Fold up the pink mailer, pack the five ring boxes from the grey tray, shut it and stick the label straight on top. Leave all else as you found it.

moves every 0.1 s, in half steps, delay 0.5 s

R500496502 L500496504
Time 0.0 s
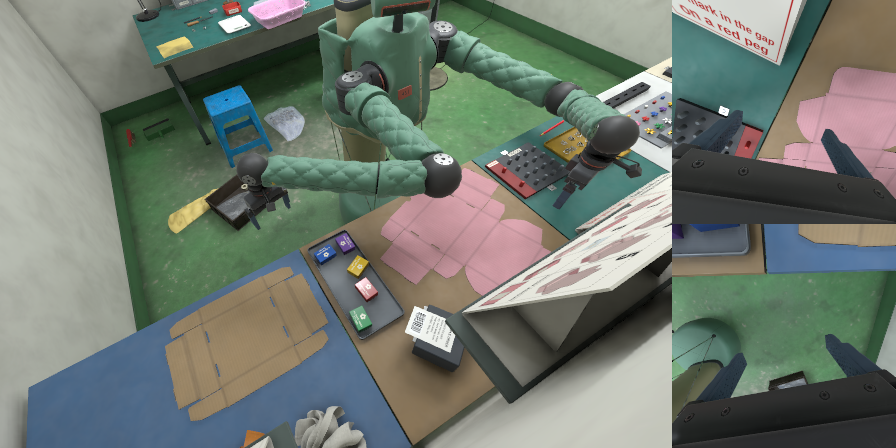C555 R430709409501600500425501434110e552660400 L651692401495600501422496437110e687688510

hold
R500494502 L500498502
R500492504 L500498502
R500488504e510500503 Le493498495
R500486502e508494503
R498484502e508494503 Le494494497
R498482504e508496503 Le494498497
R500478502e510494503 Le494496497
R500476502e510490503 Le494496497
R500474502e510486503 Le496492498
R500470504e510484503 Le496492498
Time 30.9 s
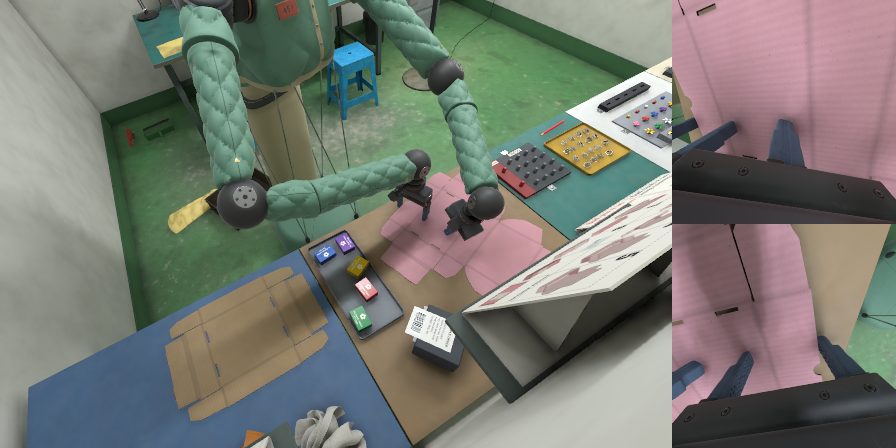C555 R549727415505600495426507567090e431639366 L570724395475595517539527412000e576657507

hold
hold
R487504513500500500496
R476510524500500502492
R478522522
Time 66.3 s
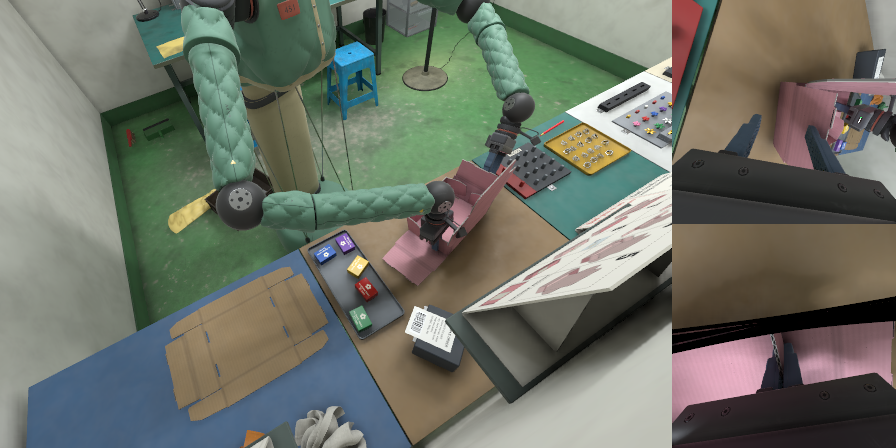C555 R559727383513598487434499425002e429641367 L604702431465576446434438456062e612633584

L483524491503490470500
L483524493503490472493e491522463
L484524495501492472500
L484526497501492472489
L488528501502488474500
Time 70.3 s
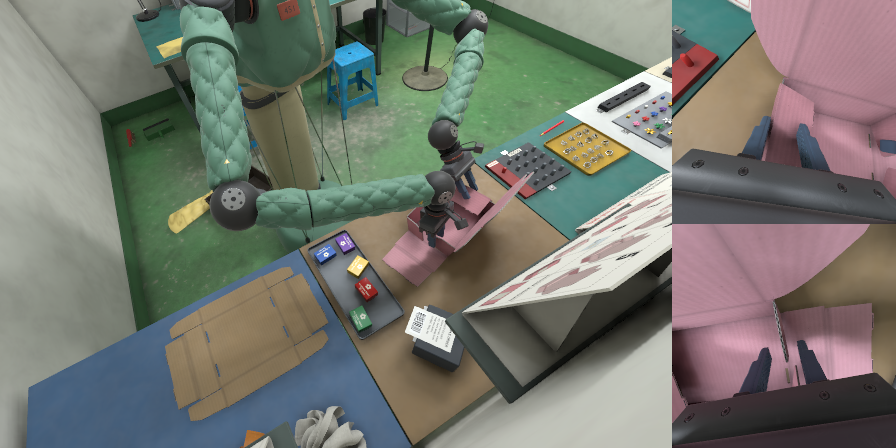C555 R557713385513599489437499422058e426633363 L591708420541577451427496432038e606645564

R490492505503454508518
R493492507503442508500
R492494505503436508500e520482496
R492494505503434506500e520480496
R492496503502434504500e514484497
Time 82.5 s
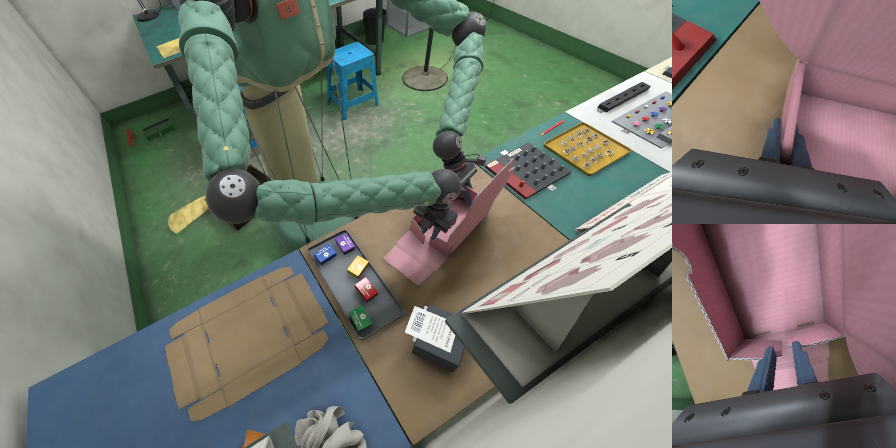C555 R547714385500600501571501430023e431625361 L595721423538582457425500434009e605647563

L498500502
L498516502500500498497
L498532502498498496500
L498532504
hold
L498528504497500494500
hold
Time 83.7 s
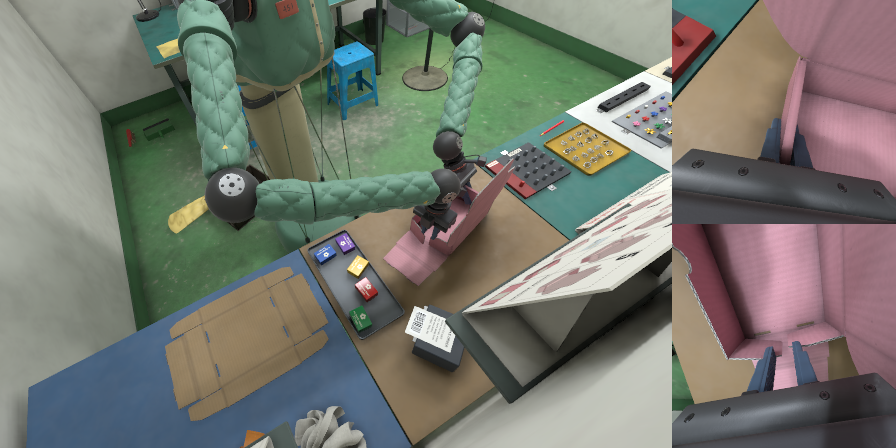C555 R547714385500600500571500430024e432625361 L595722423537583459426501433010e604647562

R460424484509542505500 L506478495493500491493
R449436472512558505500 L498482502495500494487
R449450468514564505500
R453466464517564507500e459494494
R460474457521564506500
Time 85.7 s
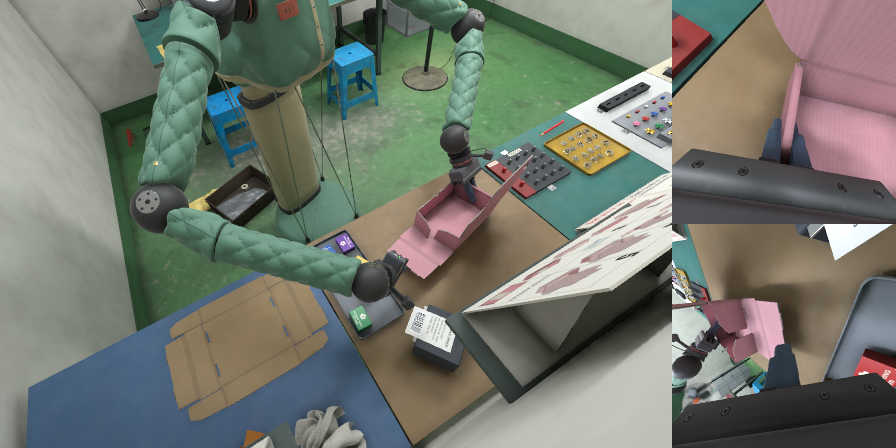C555 R529706357548570553453571448000e385632362 L597719422530579447426484435009e605647570

R510498517
hold
hold
hold
hold
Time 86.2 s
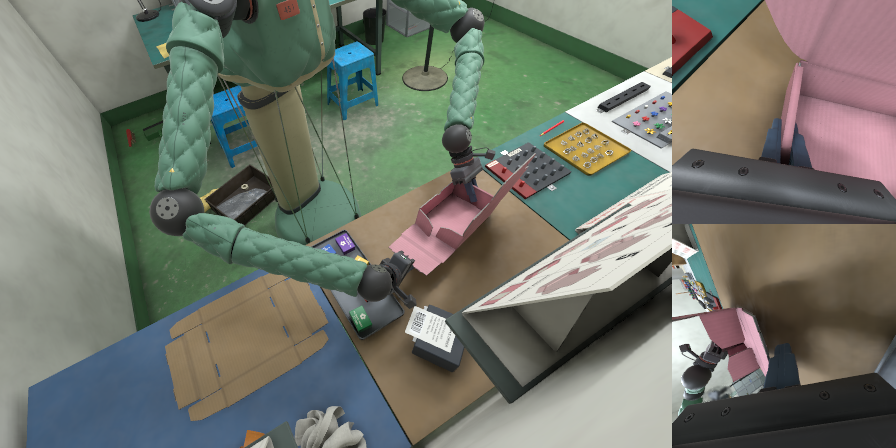C555 R539714367555564554454577455000e390643367 L598719422528579445426481435009e605647572

L500498504
R500496504 L503498506
L503498506
hold
hold
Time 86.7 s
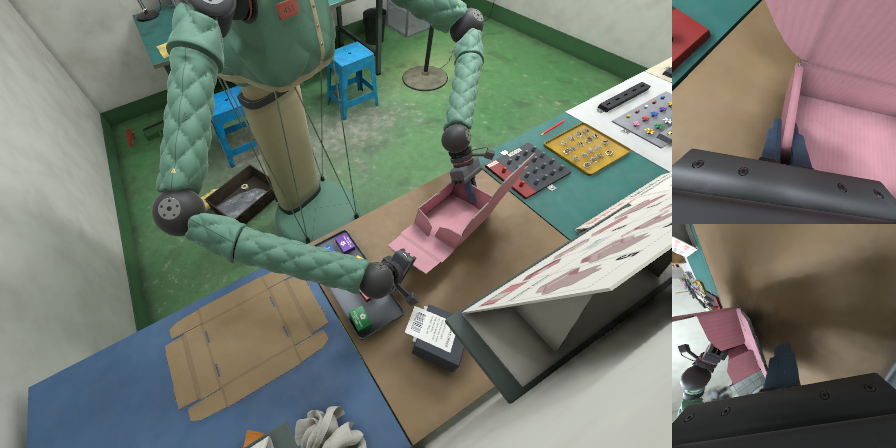C555 R539714367555564554454577455000e390643367 L597719422528579445426481435009e605647572

L496496500505500491500
L494496497513500485500
L491496495516500480500
R502498504 L494498497518500480500e499494444
R509496507 L494502501516500482500
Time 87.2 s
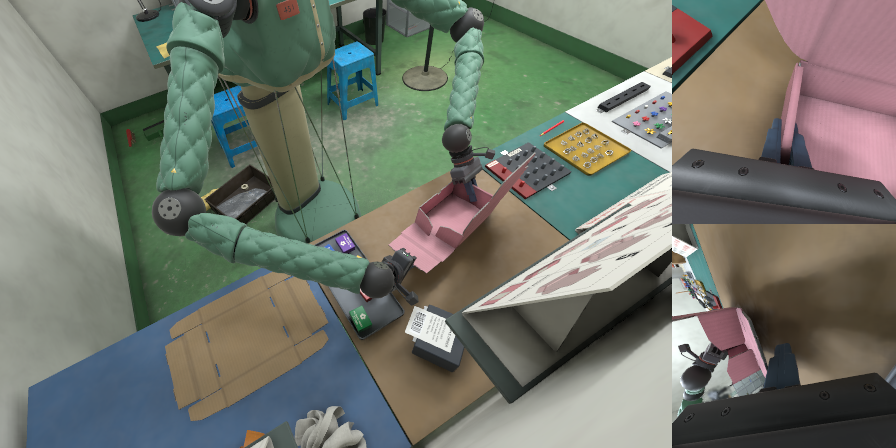C555 R539714367555564554454577455000e390643367 L598719422528579445426481435009e605647572

R517490511498500500520 L498502500513502487500
R521474512492500499500 L498504502509500491500
R523458514486500497540
R524452518480500498524
R524454520474502500521
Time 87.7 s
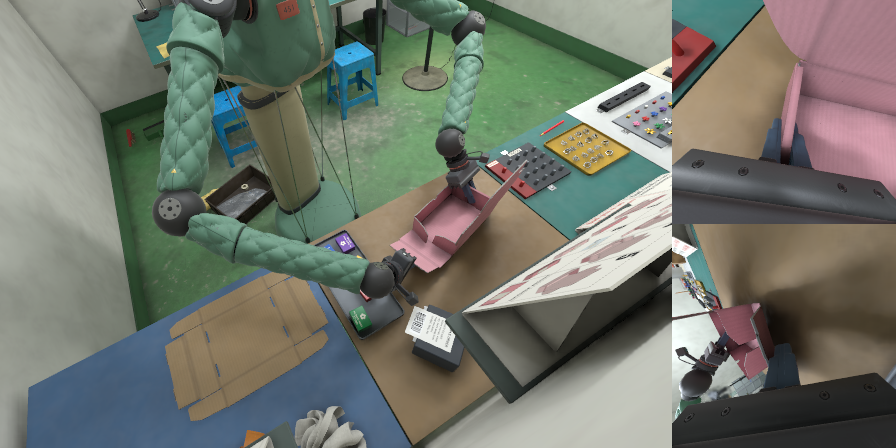C555 R539715367555564554454577455000e390643367 L596719421538580454425498434009e605647565

R528458524470502503500 L500502504504502496500
R535460529470504503500 L500502504
R542468538468504503500e545474484
R544476544466506505500
R540490541467506507500
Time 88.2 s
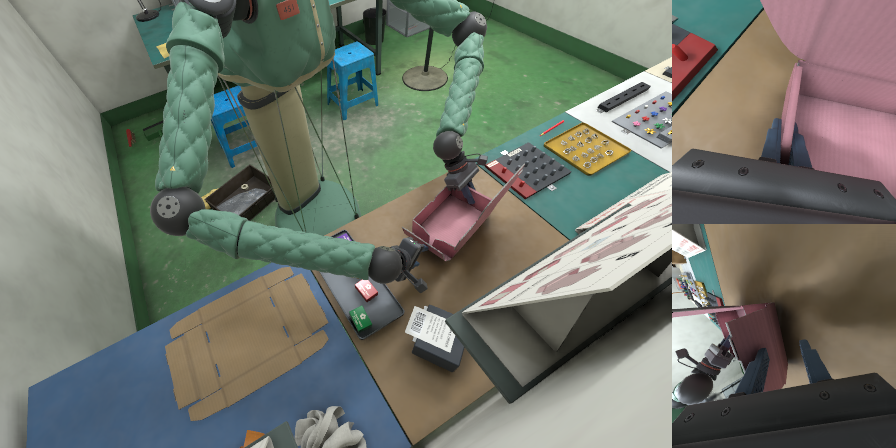C555 R545707371556570544455570445062e392638364 L596719421541580457425502434009e605646562

R533504537467508507500
R525514530468510507500
R518518526468510507500
R512522519468510505500
R508522517468508503493
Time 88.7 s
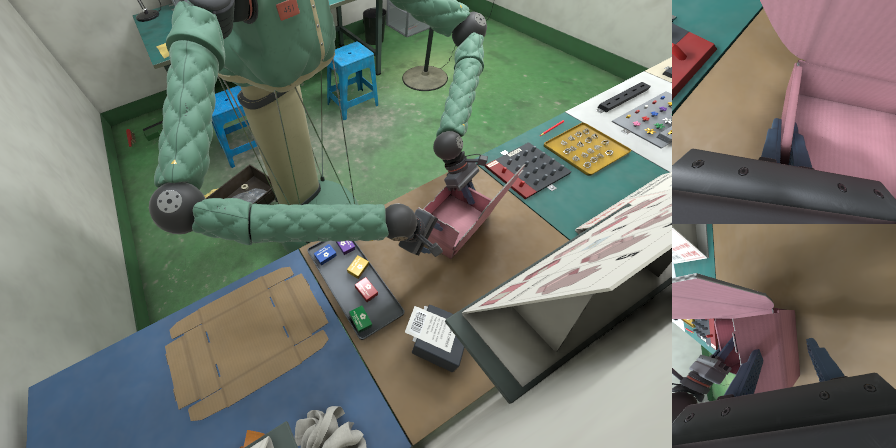C555 R555702379555581522450553431061e397631360 L596719421540581457425502434009e605646562

R503524516472508501500
R503524516474510500489e533526513
R501526512472512503500
R499524508472512503495
R495524507474512502500
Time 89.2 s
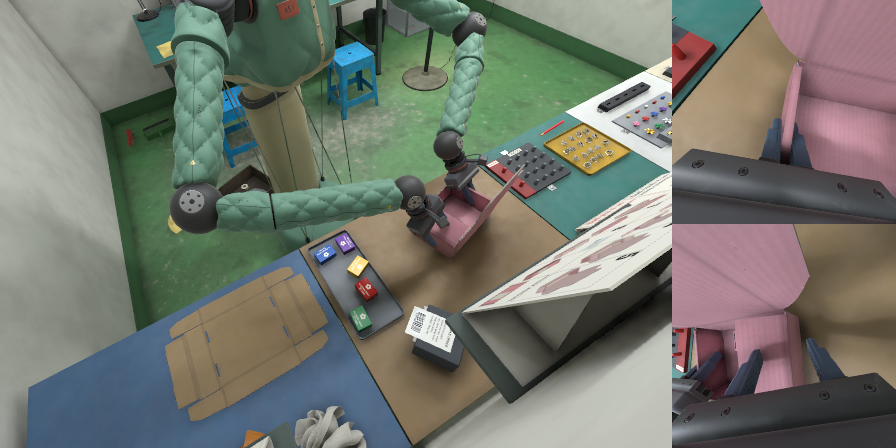C555 R561708384551585491441527424062e409635362 L596720421540581457425502434009e605646562

R494524505478512502494
R494524505482510504500
R494524503486508505494
R496524500490506505500
R496522500496502504494
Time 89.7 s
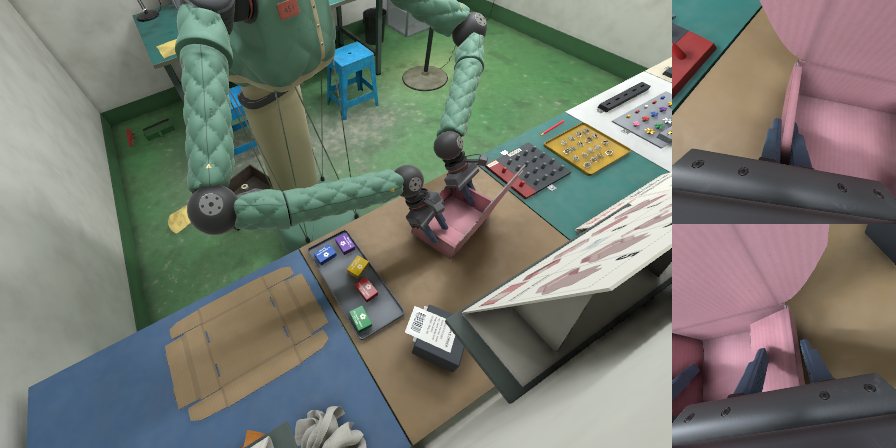C555 R562715386549580466434509426046e414641365 L596720421540581457425502434009e605646562

R496520500
R498520500500500502497
R494518497
R489514493
R489510493
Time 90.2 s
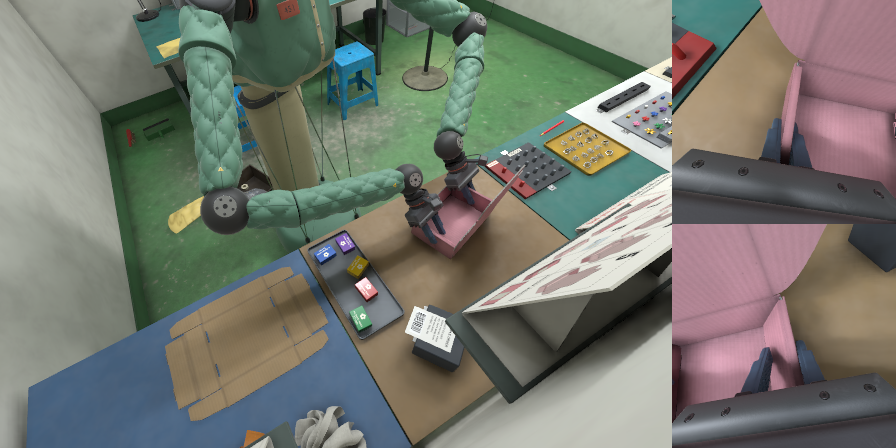C555 R562720386545577455429500430029e418646368 L596720421540581457425502434009e605646562

hold
hold
R496500498500500502497
R496500498500500502507
R496498498500502502490
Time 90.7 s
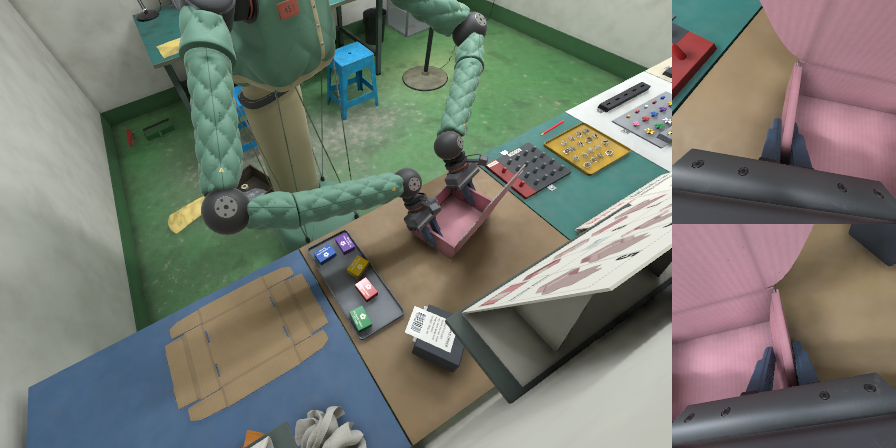C555 R561723385545577455429500429026e417647369 L596720421540581457425502434009e605646562

Re510496499
R496496498500500500490
R496494500500498500491
R496494500502496498500
hold
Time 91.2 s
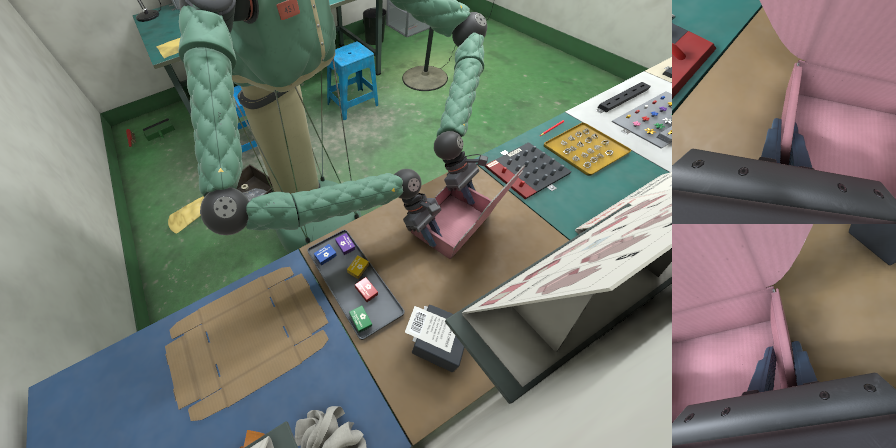C555 R561723385545577456429501429023e417647369 L596720421540581457425502434009e605646562

R498494502
hold
hold
R500492504502498500497
hold
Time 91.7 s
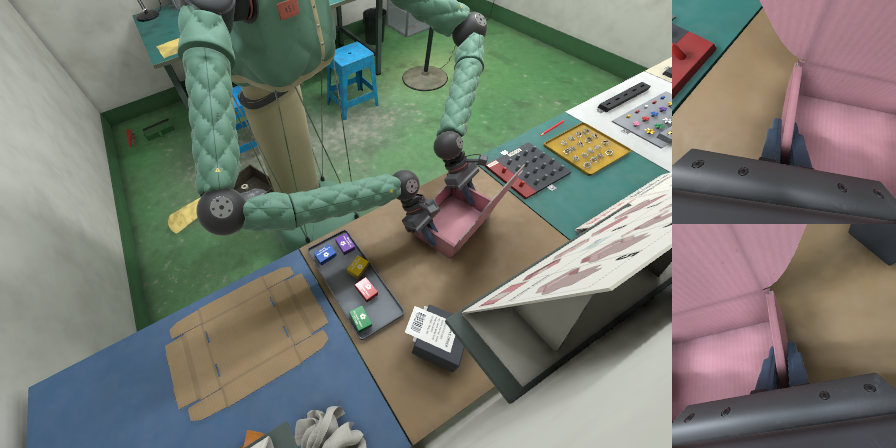C555 R560723384547577457430502428009e415646368 L596719421540581457425502434009e605646562

hold
R501494506
hold
R500500504502500500500
R500510504500502502500
R498518504498502502500
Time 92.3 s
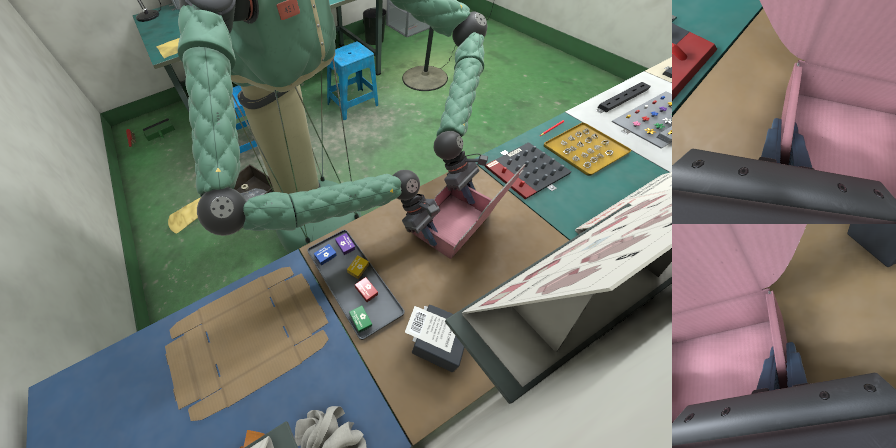C555 R560723384546577456430501429009e415646368 L596719421540581457425502434009e605646562

R498526504
R498534504
R498540504
R498544504500502502515
R498544502500504502497
R498542502500504500495
R498538502500502500495
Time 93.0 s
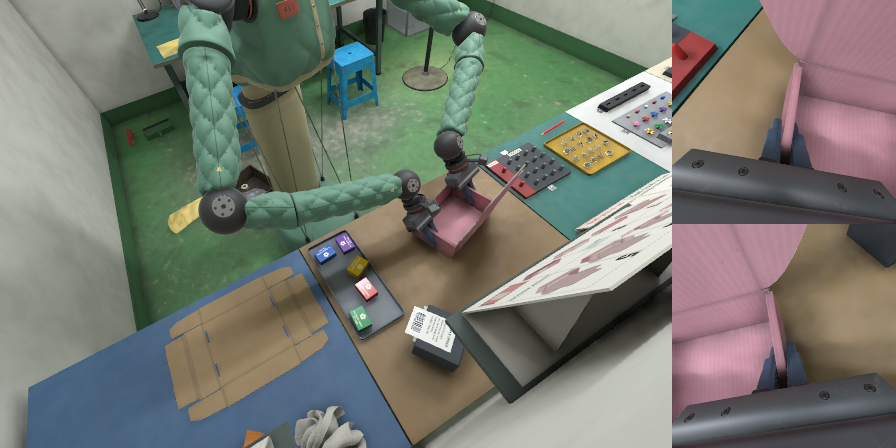C555 R561723384545577455430500429009e416647368 L596719421540581458425502434009e605646561

R498540502500502500514e513514509
hold
R498534502498502498488
hold
hold
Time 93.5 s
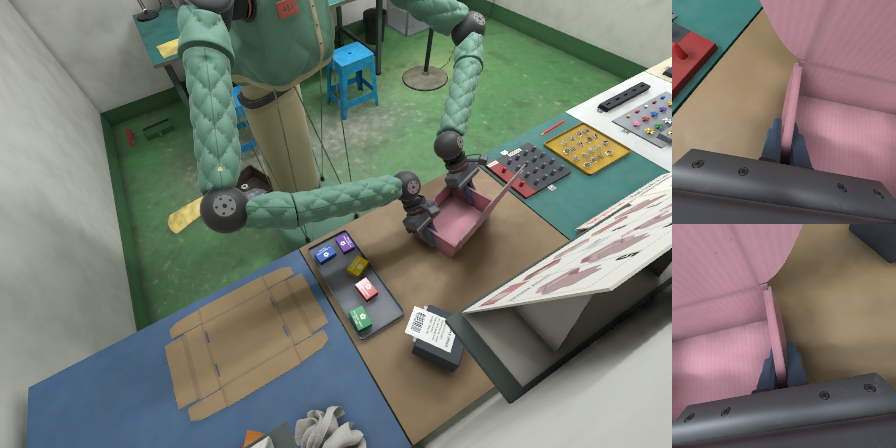C555 R561725384545578456430500429009e417648369 L596720421540581457425502434009e604646561

R500528498
hold
hold
R500510500491502493514 L502504498498500498515
R500488500491502493516 L506502495494500503517
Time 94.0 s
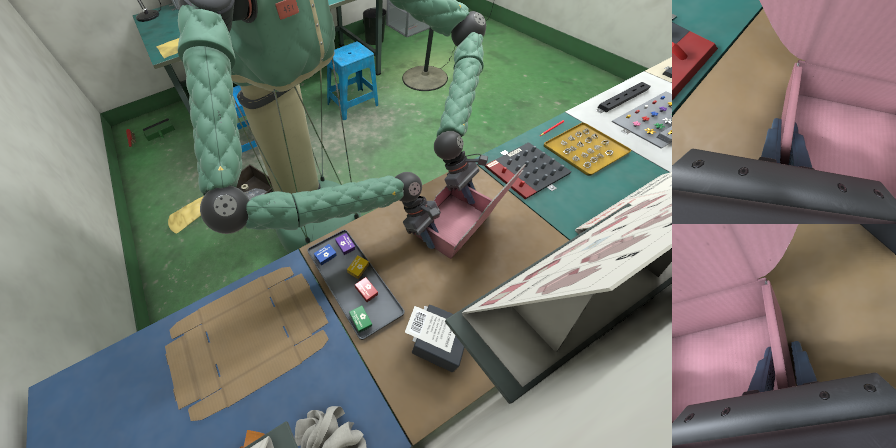C555 R560726385543580459430501429015e418647368 L596720421540581457425502434009e604647562

R500456502 L504472500
R498422504e497478488 L500436504e514472499
R489402511e496464482 L489404511e522458502
R481406514498498500538e496462480 L486402517502504500520e523458506
R471440495509490515500e490456477 L500420520508516503500e525450512
R463474471521480528500e488444473 L524436522517530507500
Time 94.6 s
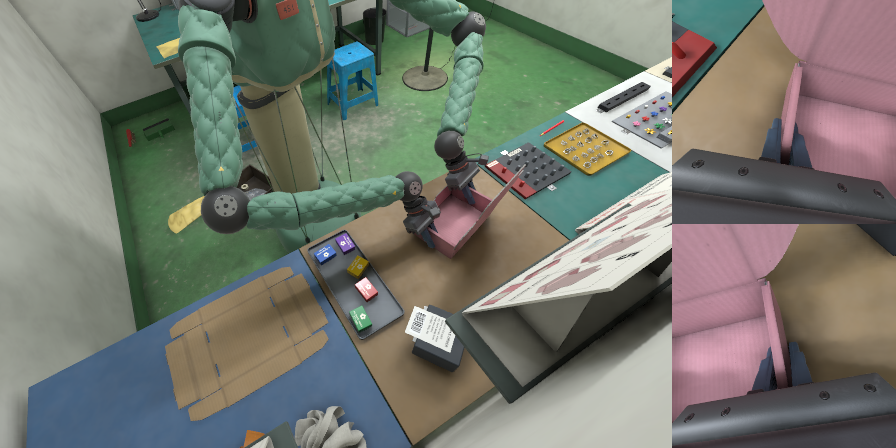C555 R560726385542580458429500429026e418647368 L597720421539581456425500434015e604647563

R454494456527474536500 L540442522525544510500
R446498457530470537500 L547436526531552513500
R432496464527464536500 L549430528533556515500
R419496471523460532500 L545430528531556513500
R404496483514456523500 L542434518523558514500
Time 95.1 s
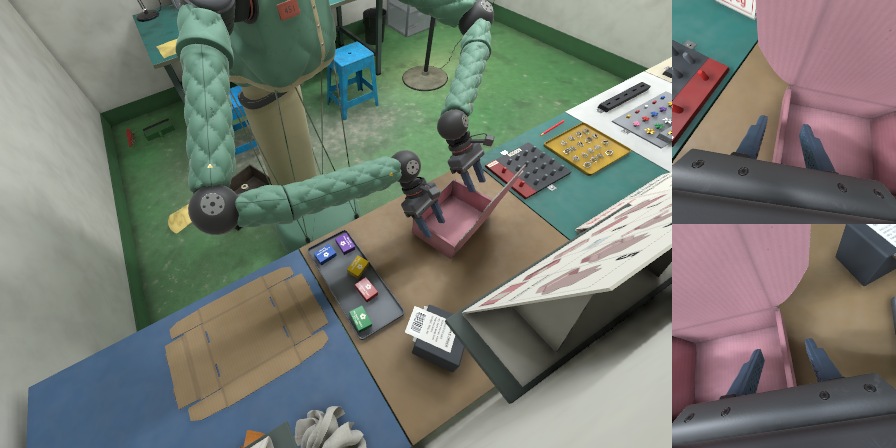C555 R557706386542581459431499427064e414638363 L596701423536582455422500437046e610637566

R395498493507454515500 L541440508515560515500
R390502502505452508500e421470497 L540450496507562513500
R390504508502452504500e418470501 L535460487501564514500
R390506508500454502500e414474506 L532468475493564515500
R394506510500454500500e419476509 L529474469489562515500
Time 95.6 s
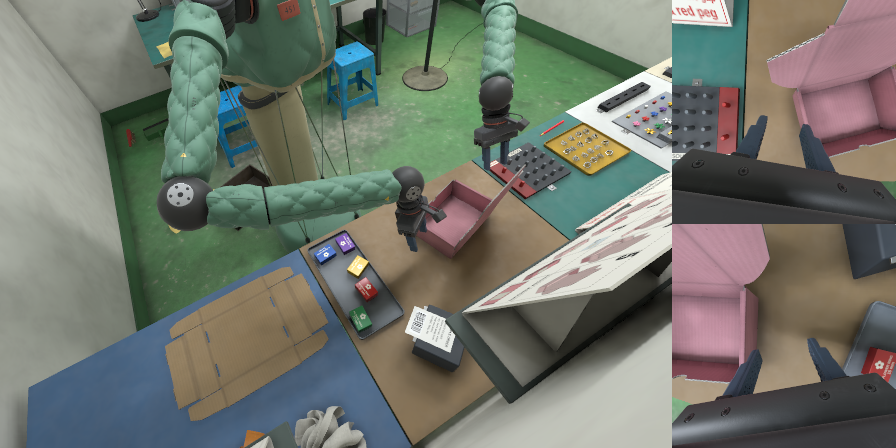C555 R540706377522597488455499411064e404624357 L607685429510594468403503477046e618615572

R393504512500454500500e417472512 L527480465485560515500
R397500511500454500500 L521482464483556514500
R393502512500454502500 L517486468483550514500
R397502511502454502500 L512488477485538511500
R397506511502456502500 L507494489491520507500
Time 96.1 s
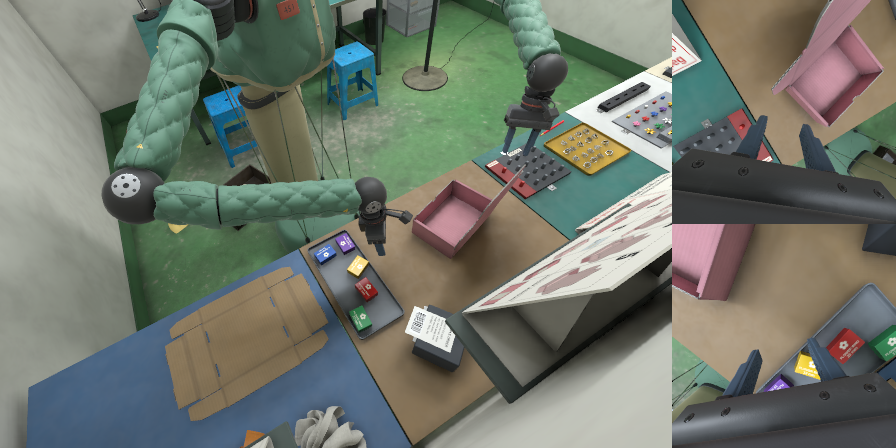C555 R510706377518598499495500400064e381615357 L617673427483595475406491532046e620607570

R405514511500458500500
R433530510500470500500 L500498502500500498500
R462542505500484500500 L500498504500500498500
R486532503
hold
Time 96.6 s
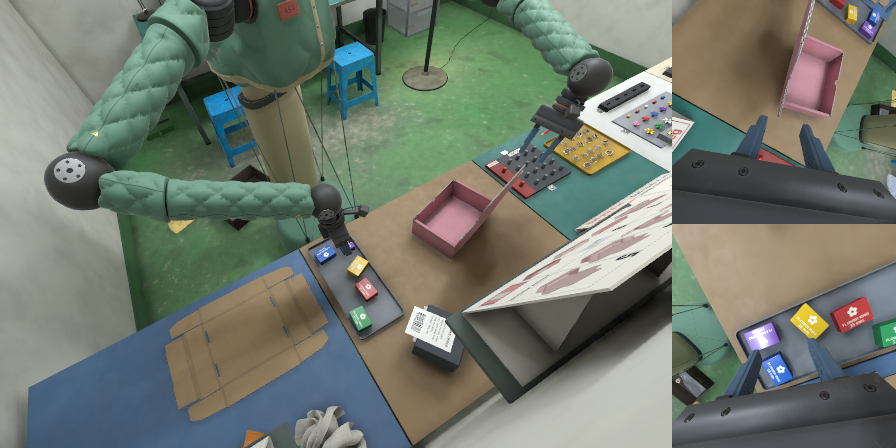C555 R481707378516598507537500407064e357606362 L622669418459588476432488572046e618612559

hold
hold
hold
hold
hold
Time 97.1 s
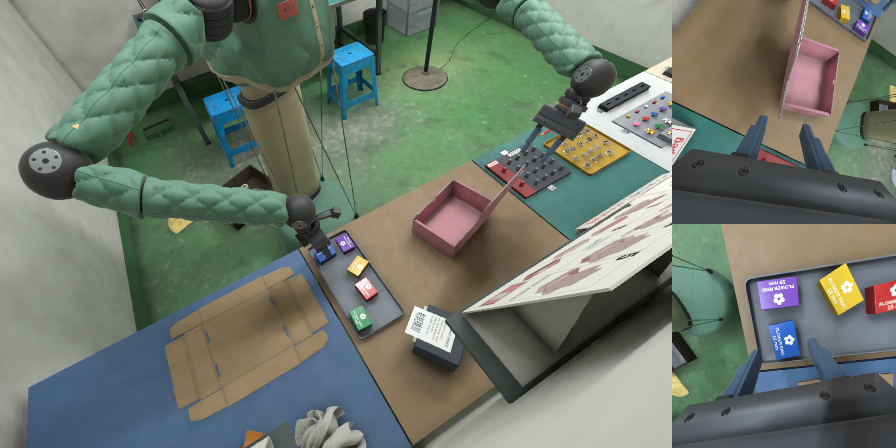C555 R465715378515598511557500418064e347604366 L623669417458588476434489575046e618613558

L500496502
hold
hold
hold
R502518504
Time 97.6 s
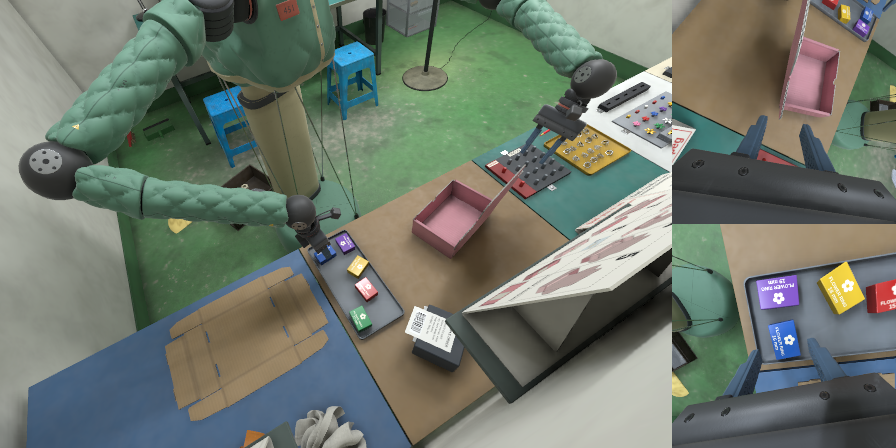C555 R465715378515598510557500418064e346604366 L623669417458588476434489574046e618613558

R506540503e533522489
R507546505
R504536504
R500522504
hold
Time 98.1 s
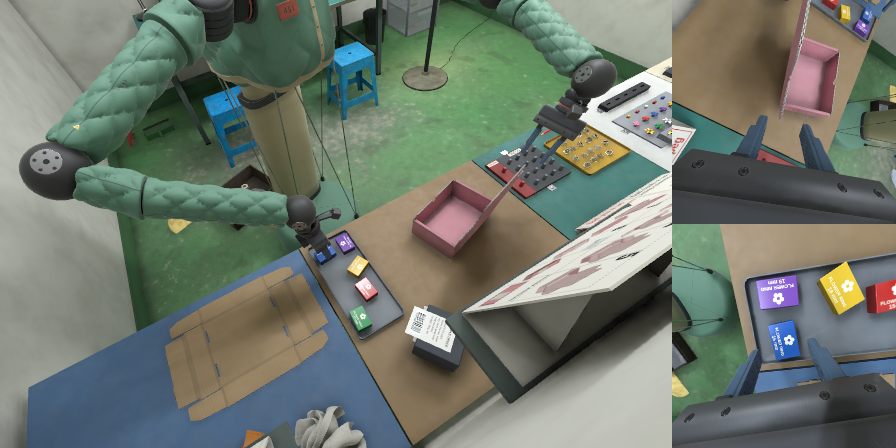C555 R465715378515598510557500418064e347604366 L623669417458588476434489574046e618613558

hold
R498496502500500500472
hold
hold
hold
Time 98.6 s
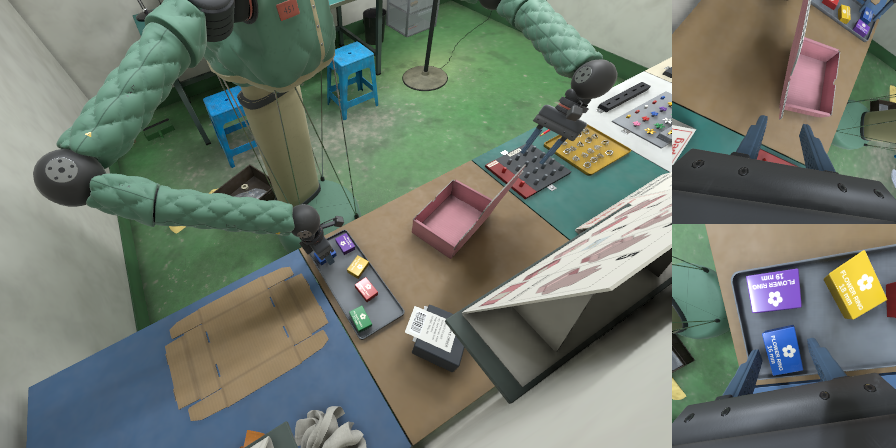C555 R466725379515598511557501418064e351608365 L623669417458588476434489574046e618613558

R500496504498500500490
R500496504498500500490
R500492502500500500490
R500472502
R500446502
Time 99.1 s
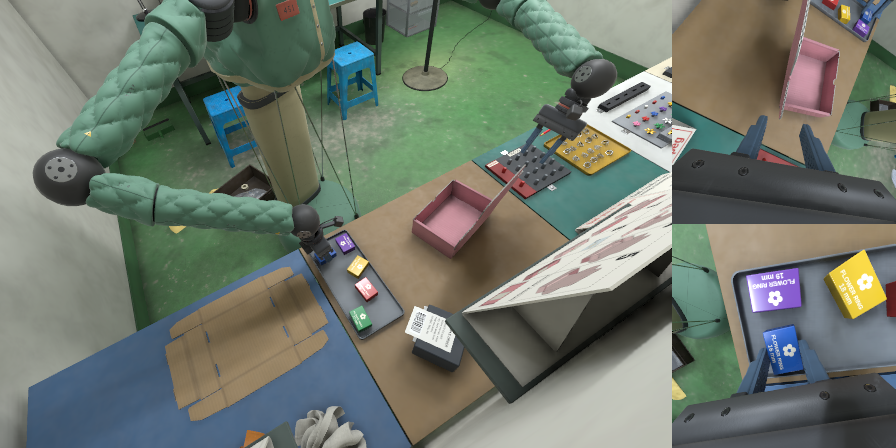C555 R466725379515598511557501418040e351607365 L623669417458588476434489574046e618613558

R500434502
R500434502
R500458504
hold
hold
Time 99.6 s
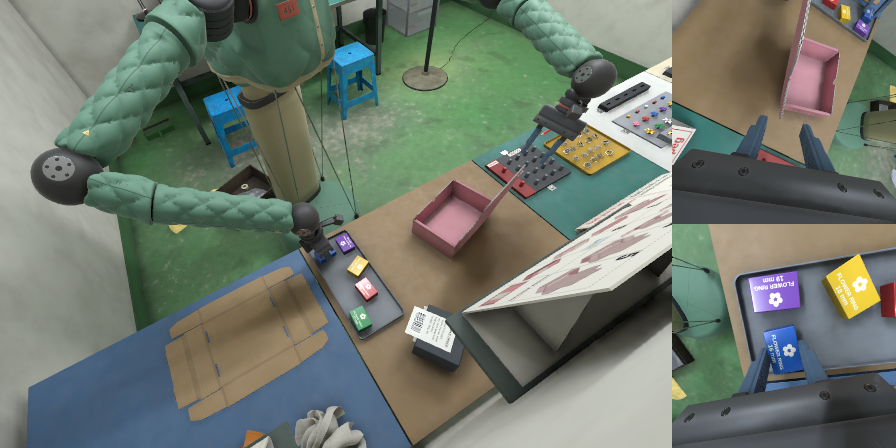C555 R466722379515598510557500418039e350607365 L623669417458588476434489574046e618613558

hold
hold
L498496504
hold
R498496502
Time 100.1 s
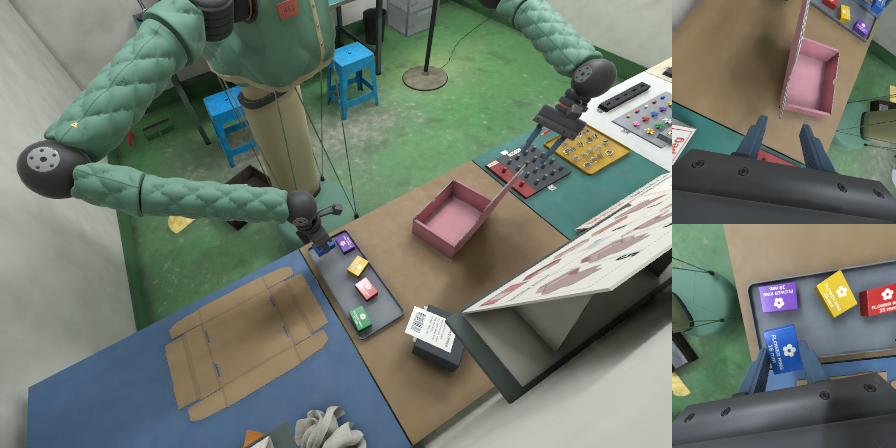C555 R467711379515598511557501418039e347603366 L623669417458588476434489574046e618613558

R498496502
hold
hold
R512472501500506500500
R530450499500514500500
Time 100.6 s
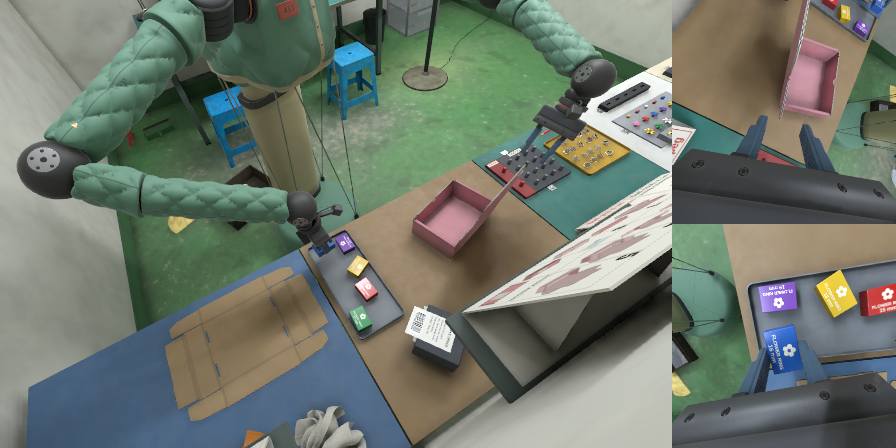C555 R466711378515598511557500418039e347602366 L623669417458588476434489574046e618613558

R564456496498528500500e556512477
R592482496500540502500e587532468
R610494492500546500500e605540466
R610498492500546500500
R608496492498546500500
R608494494498548500500
